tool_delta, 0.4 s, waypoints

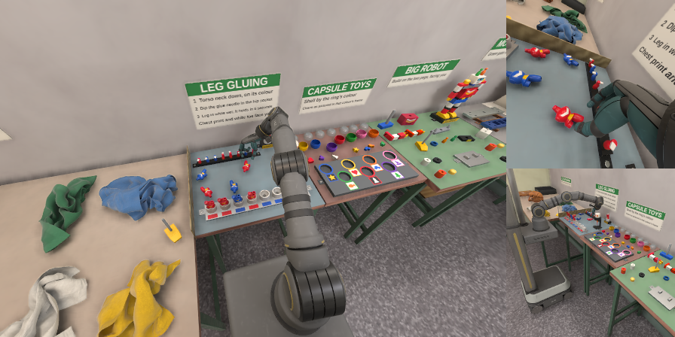R -24 587 596, -8 96 -28, -96 0 28, 21, tips 12 16 105, 13 62 105, 6 37 62. Base. Head -15 48. Camera 1442, 0 75 67, 100 0 0

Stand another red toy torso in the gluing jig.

R509497544499500501501t500500500i500500500m500500500 B499500500
